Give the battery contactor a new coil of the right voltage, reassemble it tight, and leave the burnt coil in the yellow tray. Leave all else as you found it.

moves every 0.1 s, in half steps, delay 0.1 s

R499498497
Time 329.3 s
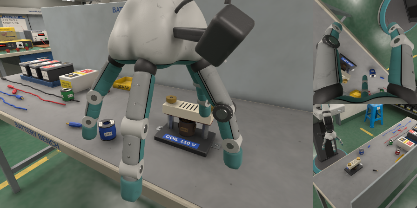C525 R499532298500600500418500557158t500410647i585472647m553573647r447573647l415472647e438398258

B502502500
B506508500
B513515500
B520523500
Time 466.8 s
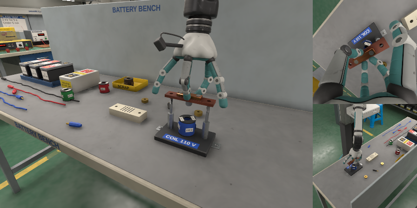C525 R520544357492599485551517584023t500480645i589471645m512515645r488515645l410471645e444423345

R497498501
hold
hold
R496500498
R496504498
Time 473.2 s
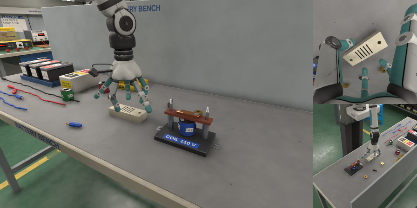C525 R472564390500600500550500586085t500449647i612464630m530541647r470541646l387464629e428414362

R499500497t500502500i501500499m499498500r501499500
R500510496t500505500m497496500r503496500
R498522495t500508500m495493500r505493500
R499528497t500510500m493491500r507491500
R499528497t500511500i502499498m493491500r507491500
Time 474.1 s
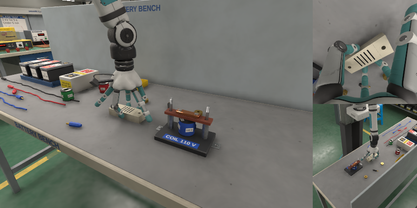C525 R472572389500600500550500586051t500466647i612464630m520527647r480528647l387464629e432419364

Rt500509495i497501503m496493495r503494496l503501503
Rt500515492i494502505m493489493r506489494l506502506
Ri493502505l508502506
Rt500516493i493502505m493488495r507489495l507502506
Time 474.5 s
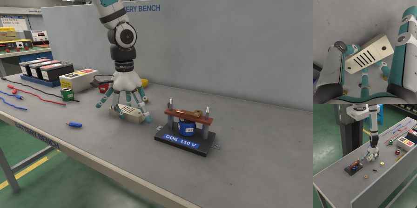C525 R472573389500600500550500586049t500468646i608465633m518527646r481527646l390465632e432420364

Rt500515494i494502505m494487495l506502505
Ri494502504r506488495l506502504
R498496499i494502504l504501503
R499482497i496501502l503501502
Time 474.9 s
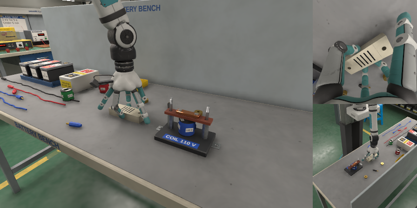C525 R472573389500600500550500586048t500468646i601467639m518526646r482527646l398467639e432420364

R501464498i496501502m495488495l504501502
R505442496i496501502l502501501
R509426491i495502503l502501501
R522414484t500516493i495502502l504501502
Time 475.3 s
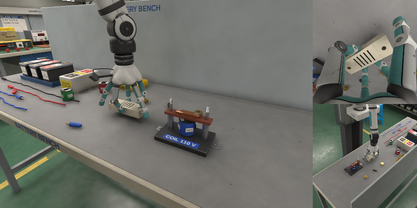C525 R473566389500600500550500586048t500467646i595469642m518526646r482526646l403469642e429415362

R535410475
R550416465
R560428457i499500501m495487495r505488495l503501502
R569442450
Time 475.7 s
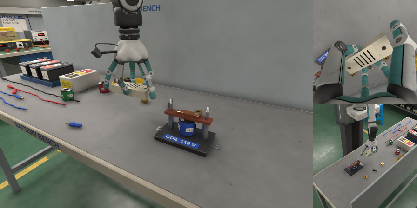C525 R480547384500600500550500586048t500467646i590471645m518526646r482526646l406469643e423405353

R575454446
R579466444
R581478443
R584490442m496487495r504488496l499500499
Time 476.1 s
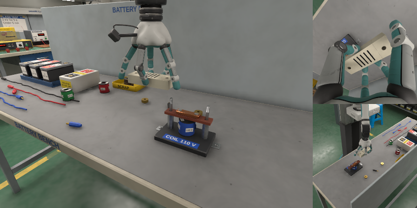C525 R497537372500600500550500586048t500467646i589471645m518526646r482526645l409470645e426405346

R582502441
R570512448
R555520459l502501500
R533526474
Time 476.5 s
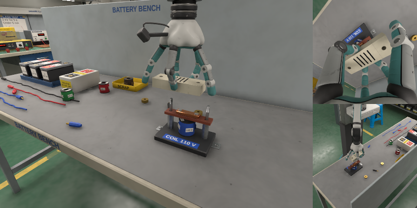C525 R515537360499600500550500586048t500467646i589471645m519526646r482526646l408470644e436412341

R515524488
R504514497
R497504501
hold
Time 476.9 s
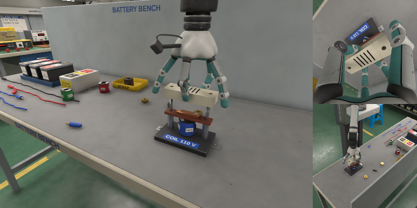C525 R520542357500600500550500586048t500467646i589471645m519526646r482526646l410471644e441418340

hold
Rr503487495l501500501
hold
hold
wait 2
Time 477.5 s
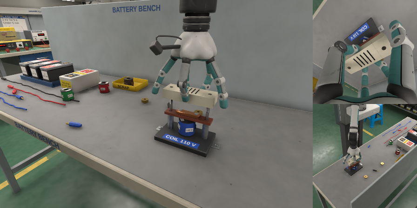C525 R520542357500600500550500586048t500467646i589471645m519526646r481526646l411471645e440418340

R496498500
hold
Rm497487495
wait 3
R498500499
R500504500
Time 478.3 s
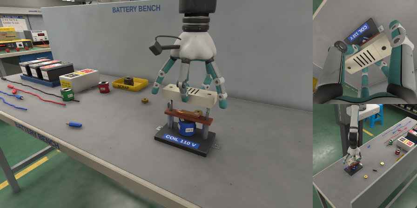C525 R520543357500600500550500586048t500467646i589471645m519526646r482526646l411471645e440418340

R500508500
R498508499
R496508498r502487496
R496508498
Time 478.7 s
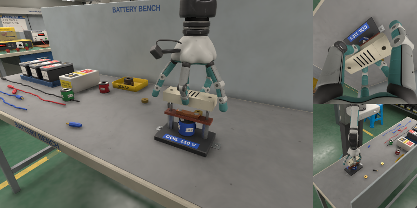C525 R520545357500600500550500586048t500467646i589471645m519526646r482526646l411471645e441419341

R497508501
R497508501m498487496
R498508499
R498508499
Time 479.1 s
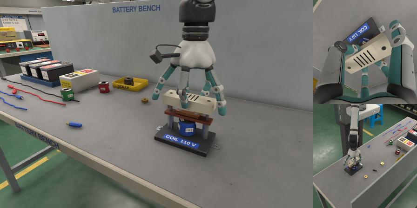C525 R520547357500600500550500586048t500467646i589471645m519526646r481526646l411471645e442420341

R498508499
R498508499
R498508499
R496508498
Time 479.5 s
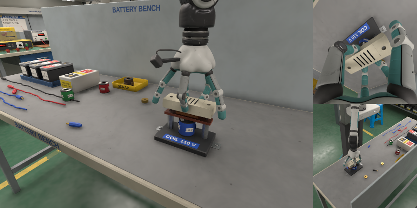C525 R520550357500600500550500586048t500467646i589471645m519526646r481526646l411471645e443421341

R496508500
R497508501
R498508499
R498508499
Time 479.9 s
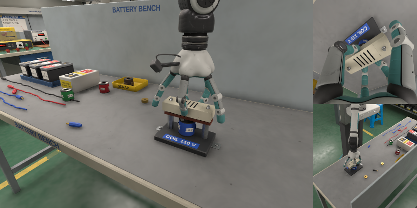C525 R520552357500600500550500586048t500467646i589471645m519526646r481526646l411471645e444423341

R498506499
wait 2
Rt500514494m498488496r504490496
R497498501t500506498m499495499r501495499
Rt500499500m500501500r499500500
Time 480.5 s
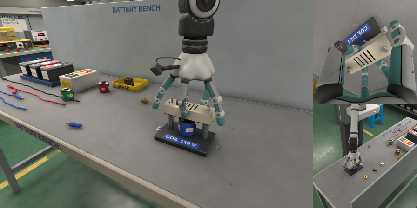C525 R520554357500600500550500586048t500467646i589471645m519526646r482526646l411471645e445424341

R498496499r499500500
R496494498m501501500r499501500
R496490498t500500499
R498480499t500498500m502501500r498502500
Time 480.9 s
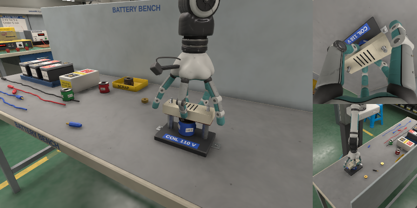C525 R520554357500600500550500586052t500465646i589471645m519527647r481527646l411471645e445424341

R498468499t500494500i506498497m505506500r495505500l494498497
R498458499t500494500i513496492r496505500l485495492
R496452500t500496500i516495489m503504500l484495491
R496450500t500499500i515495489l485495489
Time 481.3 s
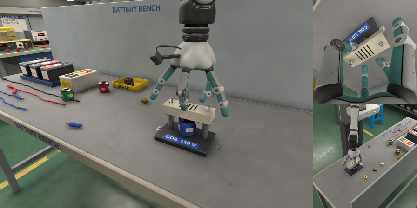C525 R520546357500600500550500586064t500459646i597468641m524532647r477532646l401468640e442420341

R498456499i511497492l490497492
R498472499i507498495l493498494
Ri504499496l493498494
Ri502499498l496499496
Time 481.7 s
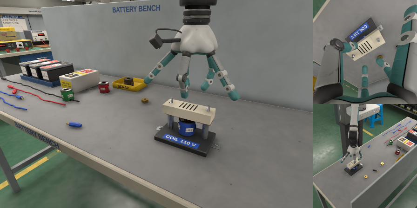C525 R520539357500600500550500586065t500459646i611464631m524533647r476533646l390464632e439416340

hold
Ri503499497m500501500r500501500
Rt500493503i499500500m504506502r496506502l502500501
Rt500479505i491503507m514519504r486519504l510503507
Rt500464502i482506512m523531502r477531502l518506511
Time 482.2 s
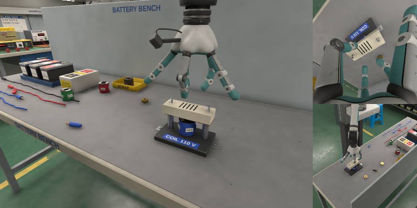C525 R520539357500600500550500586069t500457647i610464632m525534647r475534647l391465633e439416340

Rt500461498i480506511m524533498r476533498l519506511
Rt500472496i485505507
Rt500485496
Rm503504498l503501501
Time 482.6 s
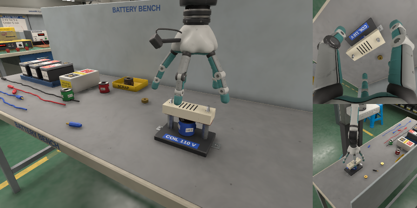C525 R520539357500600500550500586155t500415648i588471646m550569648r450569648l411471646e439416340

Rt500498499
Rt500501500
R496496503500498500500t500506501i498501500m499499500r501499500l502500500
R486490518500492500500t500509501i495502500m497496500r503496500l505502500
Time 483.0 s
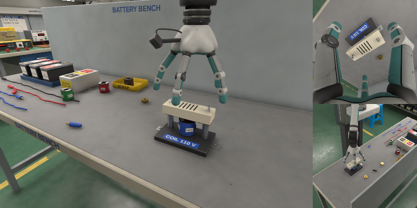C525 R520539357500600500550500586158t500409646i586472647m553573647r448572647l415472647e439416340

R476486537500484500500t500510500i492502500m495493500r504494500l508503500
R463490559501474498500t500509499i491503499m494492499r505493499l509503499
R452496576500466500500t500508499i491503499m494492499r506492499l509503499
R446502587500464500500t500506500i490503500m494492500r506492500l509503500
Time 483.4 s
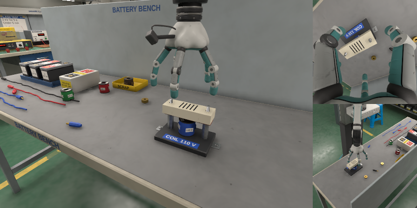C525 R515538365500600500539500592144t500421647i577475647m548565647r452566647l423475647e436413344

R444510591500462500500t500505500i490503500m494492500r506492500l510503500
R443514592500462500500t500505500i490503500m494491500r506491500l511503500
R445520593500462500500t500506500i489504500m493491500r507491500l511503500
R444526591502462501500t500507500i489504500m493491500r507491500l510503500
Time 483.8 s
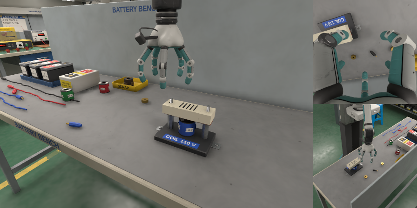C525 R503540385500600499512500599123t500429647i565479646m540555646r460555647l435479647e431412353

R446534587502462501500t500507500i489504500m493491500r507491500l510504500
R448542583500462500500t500508500i489504500m493490500r507491500l511504500
R452550579500464500500t500508500i489503500m493490500r507491500l511504500
R460562565503464499500t500509500i489503500m493490500r507491500l511504500
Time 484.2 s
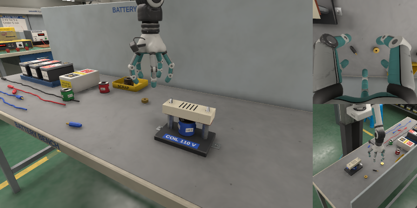C525 R492547405500600499482501598099t500438647i552483646m532544646r468545647l447483647e429416364

R471566548503464499500t500509500i489503500m493491500r507490500l511504500
R482556527502472501500t500510500i495502500m497496500r503495500l505501500
R492544512502482501500t500510500i495502500m497496500r503495500l505501500
R498524504t500511500
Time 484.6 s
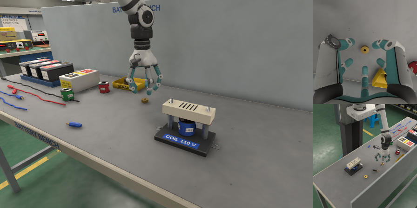C525 R485561416500600500458500591074t500449647i540487646m525534647r475534647l459487647e430424373

R498508499500498500500t500502500i496501499m497496499r503496499l505502499
Rt500506498i488504497m493490497r507490496l512504496
R499498497t500502500i500500501m501500500r500500499l501500500
Rt500504499i497501499m498498499r502498499l503501499
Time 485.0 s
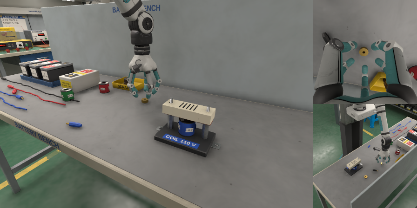C525 R484565417500600500454500589061t500457646i535489646m521529646r479529646l465489646e431427374

Rt500501501i506498502m503505502r496505502l494498502
Ri504499501m502503501l496499501
hold
hold
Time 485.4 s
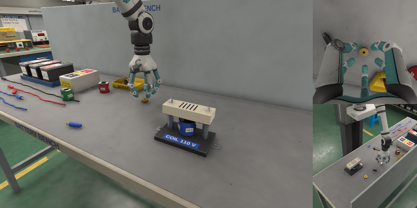C525 R485565417500600500454500589061t500461646i536488647m522531646r478531646l464488646e431426374

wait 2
R501498498
hold
R499500497
hold
